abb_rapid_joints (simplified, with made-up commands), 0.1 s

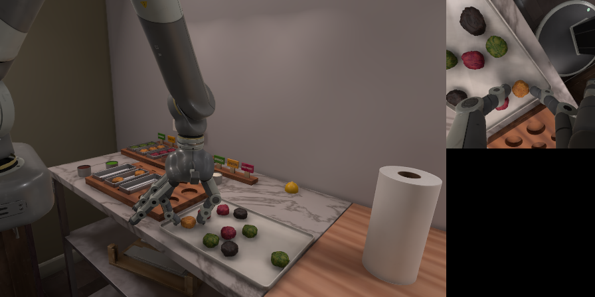R joints 57 33 47 131 -55 40 -135, 434 -95 33, -2 2 -100, -86 51 3, 38, tips 0 -32 176, 30 124 157, 0 29 178, -30 124 157. Torso joints 693. Base. Camera 85 -621 392, 63 73 -28, 76 -65 3
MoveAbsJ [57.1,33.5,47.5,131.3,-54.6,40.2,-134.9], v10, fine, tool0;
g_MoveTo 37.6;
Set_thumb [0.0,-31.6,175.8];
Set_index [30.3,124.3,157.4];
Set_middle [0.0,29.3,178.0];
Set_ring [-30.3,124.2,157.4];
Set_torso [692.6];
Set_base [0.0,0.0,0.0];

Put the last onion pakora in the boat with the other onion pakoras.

MoveAbsJ [57.0,33.6,47.3,131.4,-54.8,40.0,-134.7], v20, fine, tool0;
g_MoveTo 14.6;
Set_thumb [0.0,-24.2,175.3];
Set_index [30.3,123.8,157.7];
Set_middle [0.0,21.4,177.6];
Set_ring [-30.3,124.3,157.7];
Set_base [0.2,0.0,0.0];
